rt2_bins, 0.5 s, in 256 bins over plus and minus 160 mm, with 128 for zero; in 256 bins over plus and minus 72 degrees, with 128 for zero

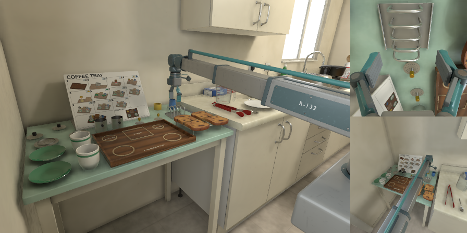R 966 -25 111, 0 0 -100, -99 11 0, 80. Base. Camera 20 641 398, 77 -55 -33, -57 -82 1

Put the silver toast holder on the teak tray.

0 129 125 120 128 128 127 43 128 128 128
